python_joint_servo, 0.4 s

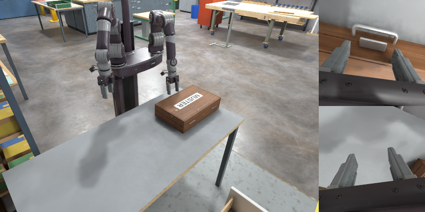R joints 43 9 25 104 0 41 -74, 315 -431 284, 0 0 -100, -51 86 0, 60. L joints -18 0 77 90 87 1 -68, 356 87 109, 22 -9 -97, 1 100 -9, 80. Torso joints 797. Base. Camera 1237 -925 893, -59 58 -57, 69 72 1
right.servo_j([0.758, 0.165, 0.432, 1.820, -0.005, 0.720, -1.287])
right.gripper.move(0.060)
left.servo_j([-0.316, -0.003, 1.340, 1.567, 1.512, 0.018, -1.193])
left.gripper.move(0.080)
torso.move(0.797)
base.move(0.000, 0.000, 0.000)

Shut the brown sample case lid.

right.servo_j([0.756, 0.154, 0.449, 1.806, -0.005, 0.727, -1.285])
left.servo_j([-0.314, -0.341, 1.323, 1.781, 2.204, 0.031, -1.890])
torso.move(0.795)
